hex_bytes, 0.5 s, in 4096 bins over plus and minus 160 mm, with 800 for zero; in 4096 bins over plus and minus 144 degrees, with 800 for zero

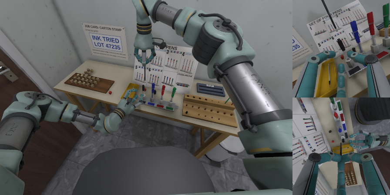R -7 323 510, 0 100 0, -89 0 -46, 0, tips 0 -8 133, 5 4 132, -6 3 132. L -52 501 465, 51 5 86, 86 -10 -51, 36, tips 0 26 147, 22 -13 147, -22 -13 147. Base. Camera 594, 0 75 66, 100 0 0

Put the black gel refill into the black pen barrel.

7FF820820800800800FEF8008008007FD7F17F17F380080D7E280280C801809810BFE800800800800800800800800800800800800
